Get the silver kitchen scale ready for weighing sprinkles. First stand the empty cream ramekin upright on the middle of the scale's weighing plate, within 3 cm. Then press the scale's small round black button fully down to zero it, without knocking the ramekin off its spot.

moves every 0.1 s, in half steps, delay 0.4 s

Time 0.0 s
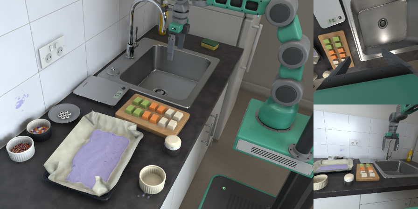C538 R530664552500600500541500591110e614590513

hold
R500500493500498500500
R499502480501496503500
R496506455503490507500
R494512425505482510500
R493514402506476513500
R491516386505472515500
R491516379503470517500
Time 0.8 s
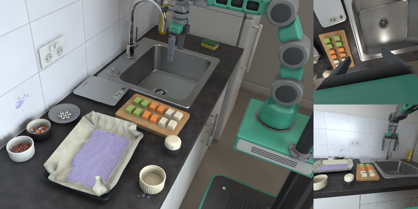C538 R530664550499600500539500592110e614590512

R490516376502470518500
R490516376501470517500
R490518376501472517500
R488516375498472518500
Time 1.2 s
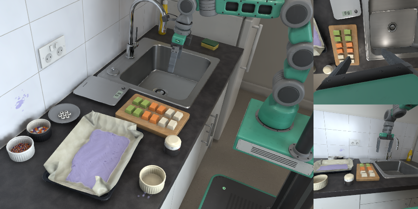C538 R528667531490599503524499597110e623587506

R490516374498470518500
R490516374498470518500
R490516374498470518500
R490516374495470518500
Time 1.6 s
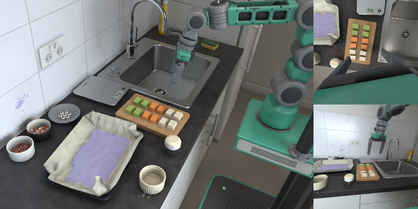C538 R526670507478598502505499600110e631586501

R491516375493470517500
R491518372493470517500
R489520371493472517500
R490524374492472516500
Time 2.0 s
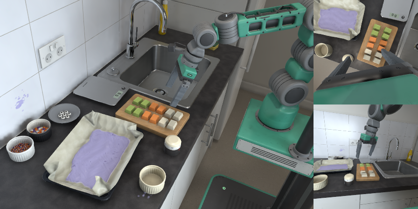C538 R524673483467594496486499599110e636586500

R491526375493472514500
R493530376491474513500
R493534376491476513500
R493540383492478512500
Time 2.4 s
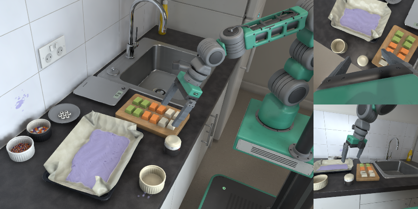C538 R523677459458590486467499594110e635586499

R492542395493480510500
R493538416495486508500
R494528443494492506500
R498516470496496502500
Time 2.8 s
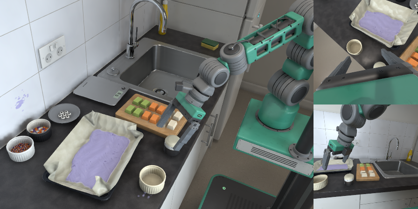C538 R522683435454585475452500588110e629588494

hold
hold
R497500501
hold
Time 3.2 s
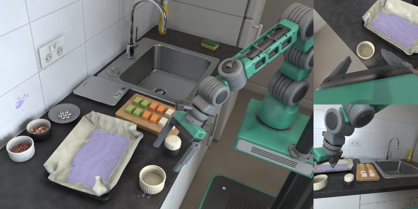C538 R521690420453582469445500583110e622590488

R497504501
R492514497
R486528493
R474550485
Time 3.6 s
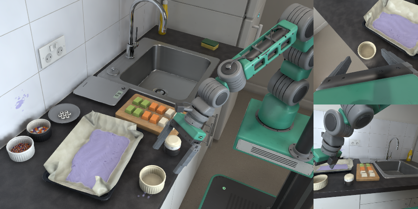C538 R521690420453582468444500583110e621591488

R464566481
R461572479
R465566480
R473554482
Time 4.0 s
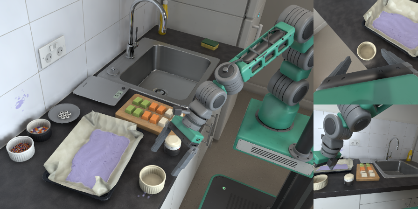C538 R519694419453582468444500583110e619592486

R478542486499500502460
R487526491499500502460
R493514496499500502460
hold
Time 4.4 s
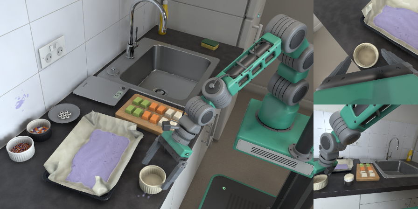C538 R512707415453582468444500583110e609598480

hold
R500498500500500500460
R500498500500500500460
R500498500500500500490
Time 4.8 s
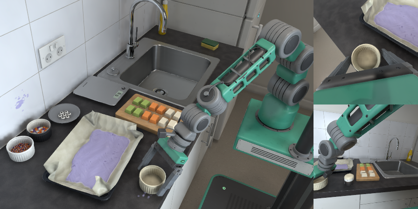C538 R509712413453582468444500583108e605601477

R500498500500500500490
R500498500500500500490
hold
hold
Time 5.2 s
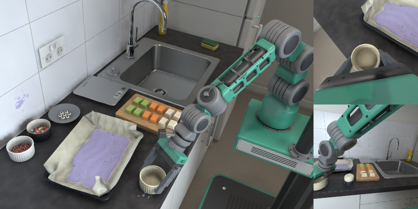C538 R509712413453582468444500583089e605601477

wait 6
R500484500
R500468500
R498438503
R495418511500502500500
R484406532500506500500
R473418556500510500500
R456444581500514500500
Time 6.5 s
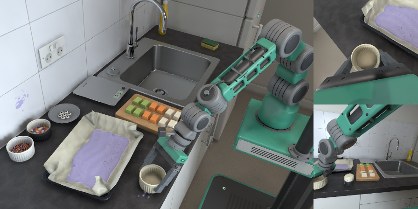C538 R509709413452582468444500583089e606601477

R447472599500518500500
R442490610501520498500
R440496614502522501500
R440498614502522501500
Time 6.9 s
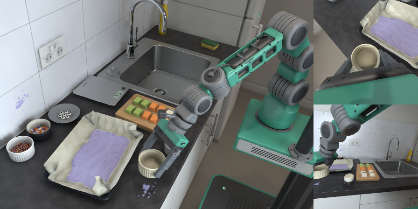C538 R507693418451582469447500585089e611595483

R441500612502522501500
R441498612500520500500
R443498613500520500500
R442498615500520500500
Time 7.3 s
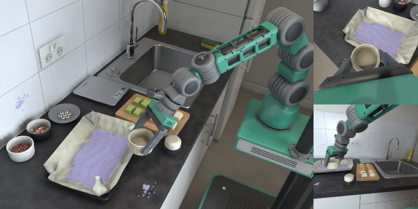C538 R496690438448582476458500591089e609595488

R442498615502522501500
R443500613502522501500
R442500610502520501500
R441498612499520502500
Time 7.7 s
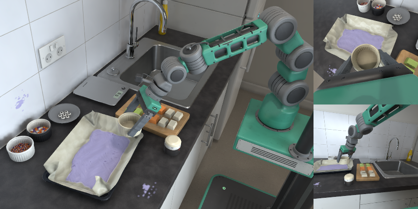C538 R484690460446582483471500596089e604596492

R440498614499522502500
R443500613500522500500
R444498611502520501500
R444498611502520501500
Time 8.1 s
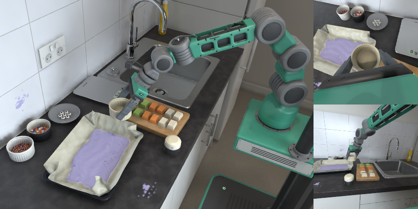C538 R473690482444582491484500599089e597600497

R444498611501520503500
R443500609501520503500
R447508606500520500500
R450518599500518500500
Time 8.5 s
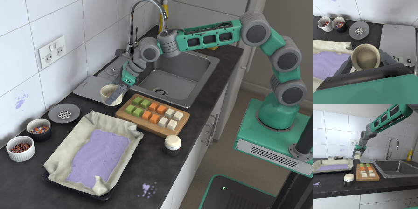C538 R462690503443582499498500600089e589606502

R454530592502516501500
R462546573501512503500
R470554557501508503500
R483552534
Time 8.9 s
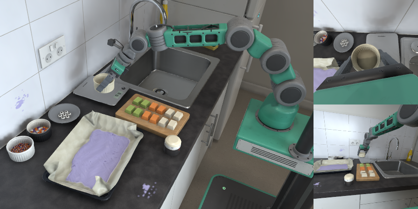C538 R451691525443582506511500599089e580615509

R491538518502502501500
R497518505
hold
hold
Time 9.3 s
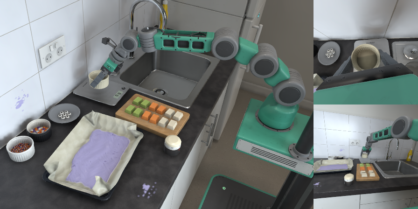C538 R443699540444582511520500598089e571629514

hold
R501500498
R501504498
R500508500
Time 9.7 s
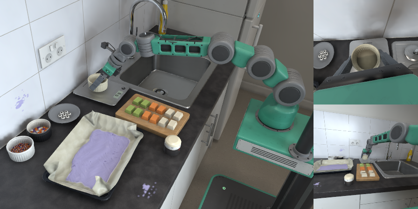C538 R442704542444582512520500598089e570633515

R500510500
R502512501
R502510501
R502510501
R500510500
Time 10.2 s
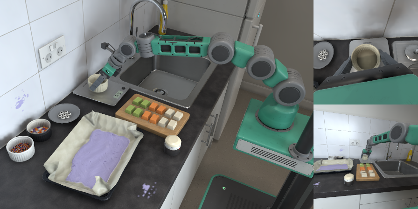C538 R442705542444582512520500598089e570633515

R500512500
R500516500
R500500500
hold
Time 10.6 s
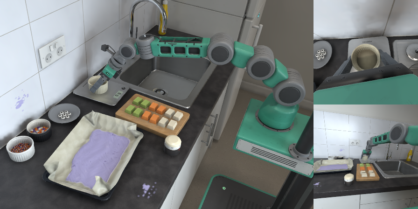C538 R442707542444582512520500598089e569634515

hold
hold
hold
hold
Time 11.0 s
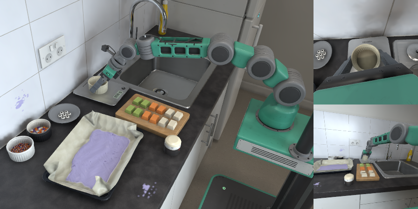C538 R442707542443582512520500598089e569634516

R501500498500500500522
hold
hold
R500502500
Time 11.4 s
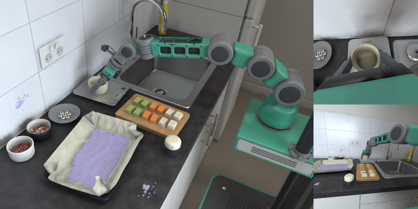C538 R442707542444582512520500598089e569634515

hold
hold
hold
hold
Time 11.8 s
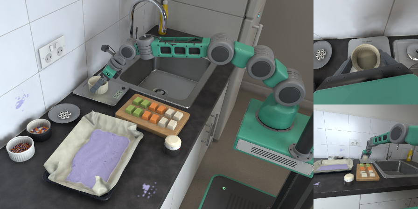C538 R442707542444582512520500598093e570634515

hold
hold
R507490500
R516478498499500497500
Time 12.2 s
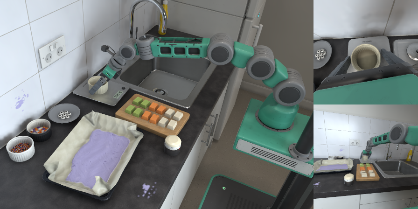C538 R442708542444582512520500598110e569634515

R529458495499500494500
R543446492498502492460
R565448499497504483460
R584462510495506475460
R595494524492506468500
R590520530490506465500
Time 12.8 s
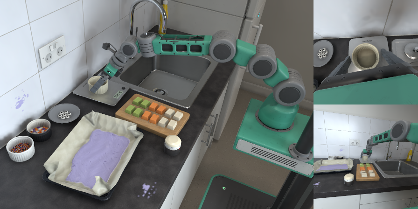C538 R444704542445583512520500598110e571630515

R576546530490506467460
R556558524493504474460
R535554513497502483460
R516538505498502492460
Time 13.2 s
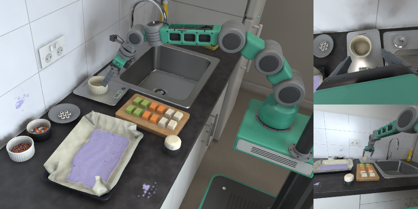C538 R459696543456589511523500597103e578619515

R504520501499502497460
R502508501500500500460
R500500500500500500460
R500500500500500500460
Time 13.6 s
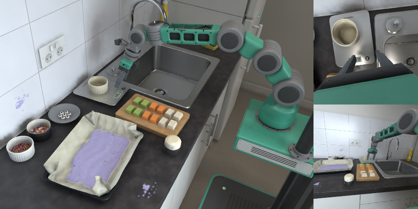C538 R470706548473596507526500596070e577622518

R500500500500500500464
hold
hold
hold
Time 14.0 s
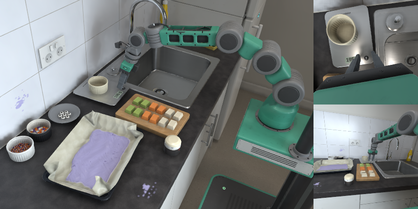C538 R471708548474596507527500596036e576622519

hold
hold
R500502500
R500506500
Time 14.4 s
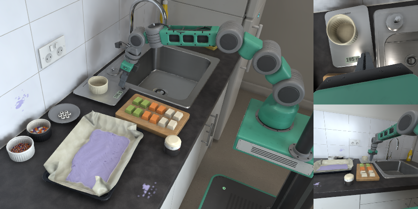C538 R471708548473596507527500596000e576622519

R500510500
R500512500
R500512500
R500512500
R500512500
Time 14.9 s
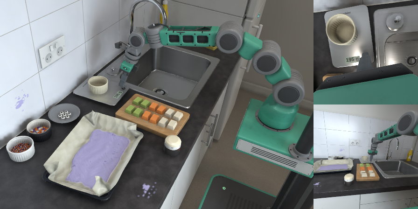C538 R471709548473596507527500596000e576623519

R500514500
R500516500
R500520500
R500522500
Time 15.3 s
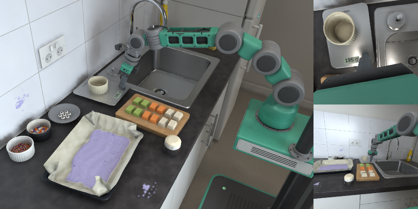C538 R471711548473596507527500596000e576623519

hold
hold
R500510500
R500496500501500498540
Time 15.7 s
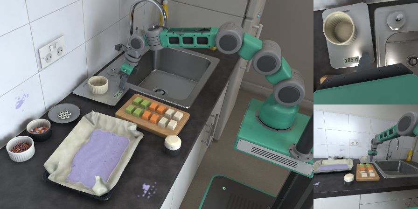C538 R471711548473596507527500596000e576623519

R503468499501500498540
R507438497500500500540
R523420494499500502540
R540420490500500500540
R555426486500500500540
R560430482500500500540
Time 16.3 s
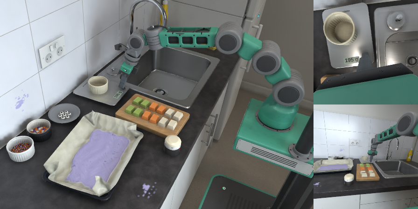C538 R471710548474596508527500596000e576623518

R561434483498500499540
R556440484499500497540
R544456488499500497540
R530470491499500497540
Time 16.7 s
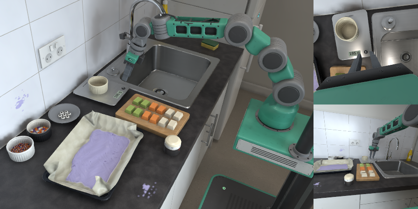C538 R477695546473596508527500596035e584612516

R514486497500500500540
R504494501500500500500
hold
R500500500
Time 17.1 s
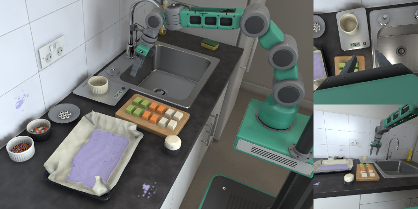C538 R488683543473596507527500596071e595602513

hold
hold
hold
hold
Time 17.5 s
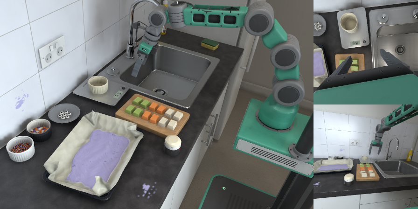C538 R490681543473596507527500596107e596600513

hold
hold
hold
hold
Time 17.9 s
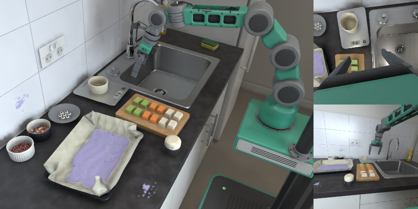C538 R490681543473596507527500596110e596600513

hold
hold
hold
hold
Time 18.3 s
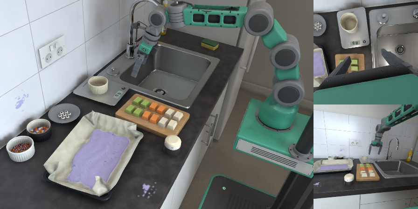C538 R490681543473596507527500596110e596600513

done
